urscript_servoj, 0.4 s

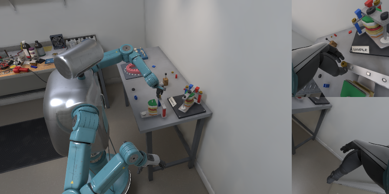R joints -26 47 44 144 58 -87 19, 318 -396 111, -9 0 -100, 100 0 -9, 96, tips 15 -12 123, 21 106 124, 4 106 125. L joints 106 16 -107 94 67 -98 129, 544 115 123, 0 0 -100, -63 -78 0, 27, tips 15 -26 124, 24 -68 126, 6 -67 125. Torso joints 268. Base. Camera 200 -837 963, 19 74 -65, 96 -28 -4
servoj([-0.4557, 0.8272, 0.7685, 2.5127, 1.0133, -1.5099, 0.3248]) # right
rq_move(0) # right
set_thumb([0.015, -0.012, 0.123]) # right
set_index([0.021, 0.106, 0.124]) # right
set_middle([0.004, 0.106, 0.125]) # right
servoj([1.8444, 0.2805, -1.8719, 1.6361, 1.1614, -1.7020, 2.2578]) # left
rq_move(184) # left
set_thumb([0.015, -0.026, 0.124]) # left
set_index([0.024, -0.068, 0.126]) # left
set_middle([0.006, -0.067, 0.125]) # left
set_torso([0.268])
set_base([0.000, 0.000, 0.0000])

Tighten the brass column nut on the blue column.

servoj([-0.4558, 0.8266, 0.7683, 2.5120, 1.0133, -1.5089, 0.3239]) # right
servoj([1.8288, 0.2660, -1.8749, 1.6147, 1.1610, -1.7125, 2.2890]) # left
rq_move(187) # left
set_thumb([0.015, -0.027, 0.124]) # left
set_index([0.024, -0.065, 0.125]) # left
set_middle([0.006, -0.066, 0.125]) # left
set_base([0.000, 0.000, 0.0002])
